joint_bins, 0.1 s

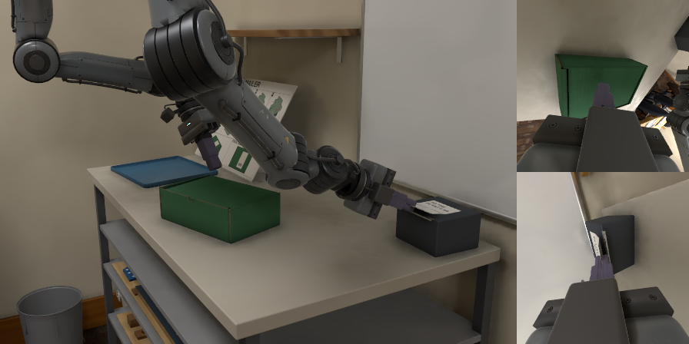R joints -10 27 -27 76 29 -7 128, 483 -379 95, 88 -20 -42, -41 10 -91, 0. L joints -8 11 -15 96 -63 -49 89, 324 48 117, 8 -52 -85, 14 -84 52, 0. Torso joints 706. Base. Camera -342 -995 422, 59 77 -25, 79 -61 -1

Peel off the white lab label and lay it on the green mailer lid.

124 131 129 136 128 124 127 1 128 128 128 128 128 128 128 0 128 128 128 128
